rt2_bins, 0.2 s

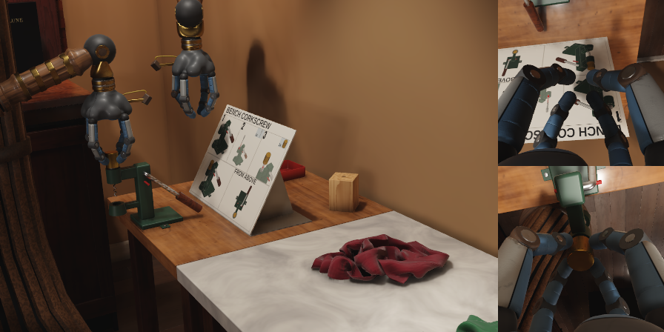R 367 116 209, 0 0 -100, 10 -99 0, 36, tips 0 -29 179, 28 1 179, 0 27 179, -27 0 180. L 441 401 280, 0 0 -100, -99 -16 0, 29, tips 0 24 179, 24 0 179, 0 -24 178, -25 0 179. Base. Camera 1671 -1134 699, -54 79 -29, 83 55 -5

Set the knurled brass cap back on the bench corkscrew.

0 128 128 128 128 128 128 189 128 126 128 131 128 128 128 133 128 122 128 128 128 128 128 128 128 128 217 128 128 128 128 128 128 128 128 128 128 128 128 128 128 128
